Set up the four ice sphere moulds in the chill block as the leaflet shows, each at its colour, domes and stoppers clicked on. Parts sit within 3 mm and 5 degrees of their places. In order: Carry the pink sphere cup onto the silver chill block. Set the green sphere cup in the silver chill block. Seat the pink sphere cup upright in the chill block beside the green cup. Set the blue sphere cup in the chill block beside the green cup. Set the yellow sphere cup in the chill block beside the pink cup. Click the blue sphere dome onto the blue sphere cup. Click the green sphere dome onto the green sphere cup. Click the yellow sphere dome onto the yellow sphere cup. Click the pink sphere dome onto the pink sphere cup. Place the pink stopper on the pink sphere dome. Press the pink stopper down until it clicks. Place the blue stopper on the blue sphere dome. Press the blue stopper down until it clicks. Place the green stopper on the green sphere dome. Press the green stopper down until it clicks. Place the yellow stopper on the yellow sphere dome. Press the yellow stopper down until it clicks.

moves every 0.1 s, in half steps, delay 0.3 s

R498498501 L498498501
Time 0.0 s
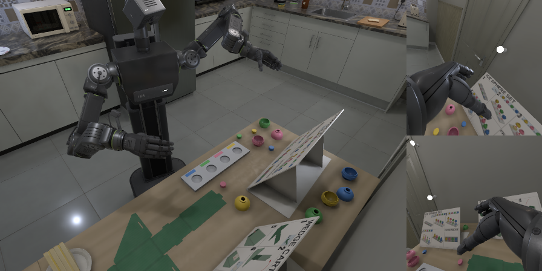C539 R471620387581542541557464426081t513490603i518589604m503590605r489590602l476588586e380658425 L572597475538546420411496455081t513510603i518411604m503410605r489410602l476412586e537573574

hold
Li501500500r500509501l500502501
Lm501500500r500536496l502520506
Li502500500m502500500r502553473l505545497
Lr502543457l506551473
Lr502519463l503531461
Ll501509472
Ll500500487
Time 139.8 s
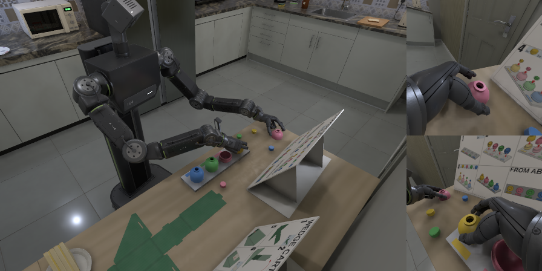C539 R543679451530572563589502455048t515511604i521571605m506572605r492534553l483533548e436657415 L600691484539558429412500452069t513501604i520419607m505419605r491466555l482468550e497676542

R476508372486498504500t499492501i500502500 Lt500500501i500512500m500499500
R475520366484500504500m500498500 L498498500t500493500i500503501m500503500l500500499
R475528366487500506500 L496482499t500485499i500502501m500506499r500500497l501500498
R476530370487500506500 L491466495500502500500t500478497i499504500m500510498
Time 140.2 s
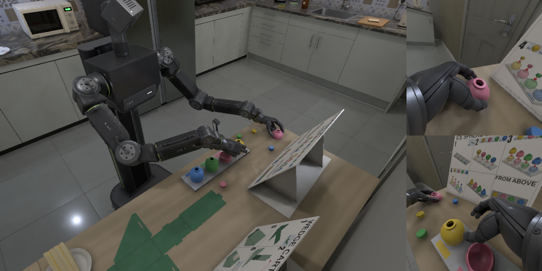C539 R540676434528576559590501456042t513513605i520567605m505569605r492534555l482533550e432653407 L600691483539558429412500452053t513494605i520430605m505427606r491466555l482468550e497676541

R479528388488500504500t500499500 L471448484500506500500i499507499l501500498
R480522412490500504500 L449440469500512500500i499508499m500512498r500500498l501500498
R486514446 L424440455500518500500r500500498e489508518
L408444443500522500500r500500498l500500498
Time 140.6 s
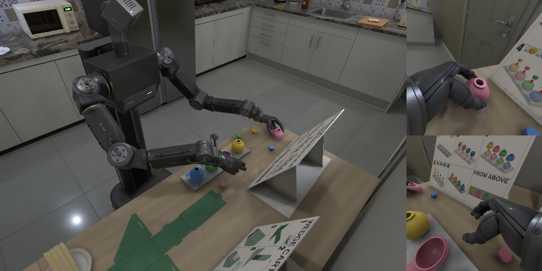C539 R536681413526581553590500456044t512512605i520568605m505568605r492534555l482533550e428650402 L599687482538559429412500453050t513491605i520430606m505426605r492466553l483468548e497675541

L399450439500526500500m500512498r500500498l500500498
L393456434500526500500
R498498500 L390462432500528500500r500500498l500499498
L390466430500528500500e482512499
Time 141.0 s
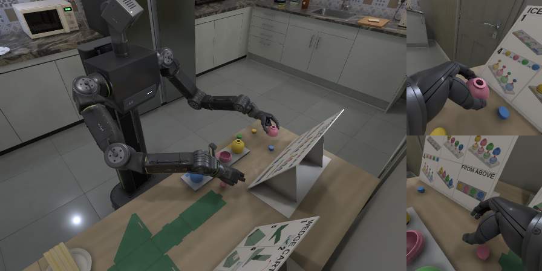C539 R534683406525582551590500456044t512511605i520568605m505568605r492534555l482533550e427650401 L583677473530559425407500464050t513491604i520430605m505426605r492466550l482467545e494677544

L390468432500528500500e485510496
L390468432500526500500r500499499l500499499e486508490
L391470434500526500500
L395472435498526500500
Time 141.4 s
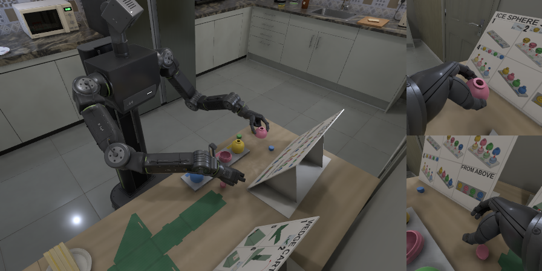C539 R535683406525582551590500456044t512511605i520568605m505568605r492534555l482533550e427650401 L565672462519559421403501478050t513491604i520430605m505427605r492466549l482466544e491680544

L411476445498522502500
L429480456498518502500r500499499l500499500
L453486473
L476492486500506500500
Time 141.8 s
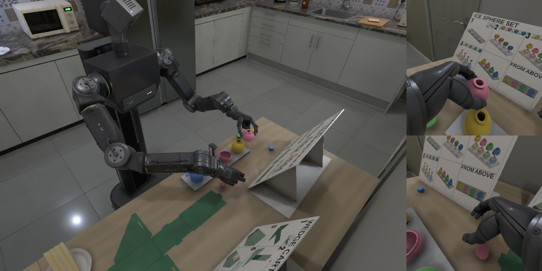C539 R535683406525582551590500456044t512511605i520568605m505568605r492534555l482533550e427650401 L549667452508559420400500490050t513491604i520430605m505427605r492465548l482466543e488681541

hold
hold
hold
hold
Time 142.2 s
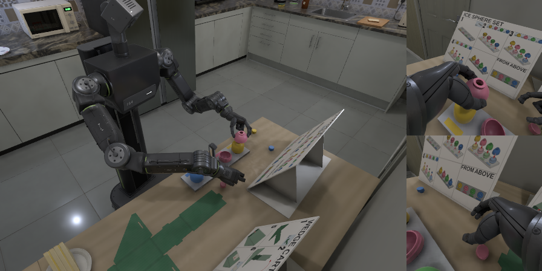C539 R535683406525582551590500456044t512511605i520568605m505568605r492534555l482533550e427650401 L545666449505559419400500494050t513491604i520430605m505427605r492464547l482465543e487682539

hold
L498500502
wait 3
L483506493
L464514479
L440526463498500500500
L424534451e449522471
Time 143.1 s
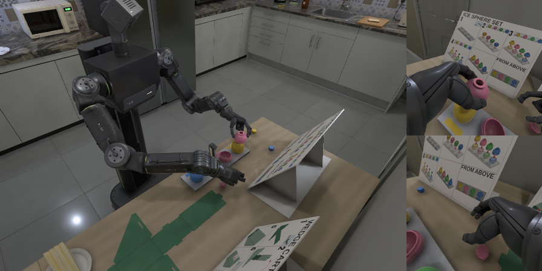C539 R535683406525582551590500456044t512511605i520568605m505568605r492534555l482533550e427650401 L545666449505559419400500494050t513491604i520430605m505427605r492464547l482465543e487682540

L421544449496500501500e451520481
L430550456e469512497
L453548473e483506509
L476540486e492504511
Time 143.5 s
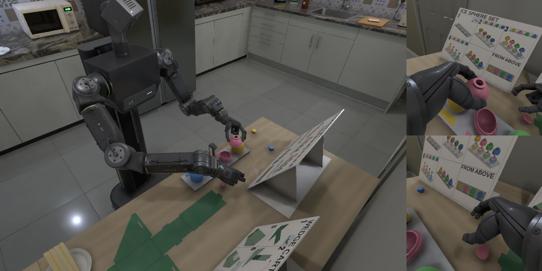C539 R534683406525582551590500456044t512511605i520568605m505568605r492534555l482533550e427650401 L534672443505558419400500494050t513491604i520430605m505427605r492464547l482465543e479685536

L489530496e493502509
L496524501
L498520502
L500518502
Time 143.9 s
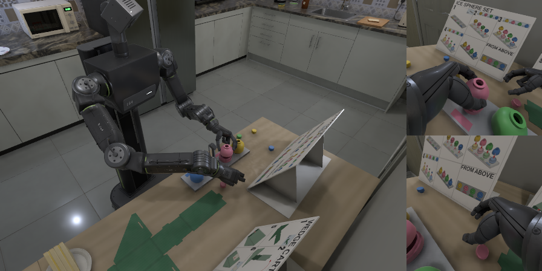C539 R535683406525582551590500456044t512511605i520568605m505568605r492534555l482533550e427650401 L528679439505557418400500494050t513491604i520430605m505426605r492464547l482465543e477686537

hold
hold
L498504500
hold
